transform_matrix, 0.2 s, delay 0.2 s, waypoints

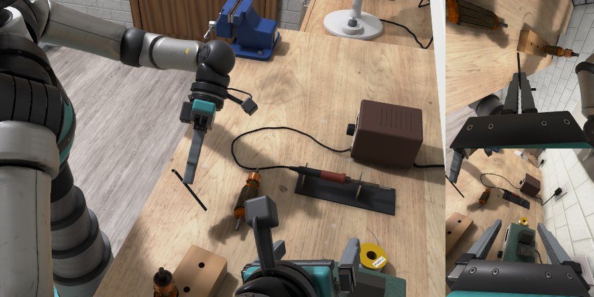R 304 -459 1112, 66 49 -57, 73 -58 36, 80. L 247 -169 980, -52 -56 -65, -28 -60 75, 4. Camera 80 -678 1560, 30 66 -69, 91 -43 -1
right matrix: 0.152 0.733 0.662 0.304 0.654 -0.578 0.489 -0.459 0.741 0.358 -0.567 1.112; gripper: 0.080
left matrix: 0.810 -0.277 -0.516 0.247 -0.565 -0.604 -0.562 -0.169 -0.156 0.747 -0.646 0.980; gripper: 0.004

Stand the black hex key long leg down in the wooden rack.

left matrix: 0.853 0.005 -0.521 0.242 -0.352 -0.732 -0.583 -0.196 -0.385 0.682 -0.623 0.989; gripper: 0.000
